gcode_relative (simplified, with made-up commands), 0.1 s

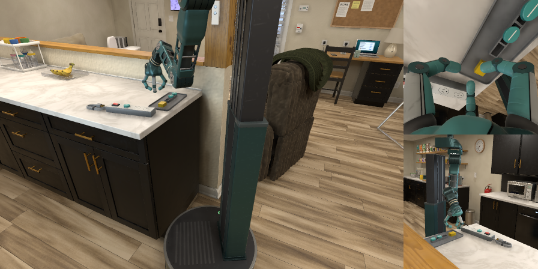R 288 -416 79, 1 0 -100, -91 42 -1, 40, tips 0 -29 136, 25 14 136, -24 14 136. Base. Camera 121 814 491, -7 -87 -49, -100 7 1

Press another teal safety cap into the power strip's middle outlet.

G91 G1 X-7.9 Y-6.4 Z-0.6 A0.3 B-0.2 C-4.4 S40.5
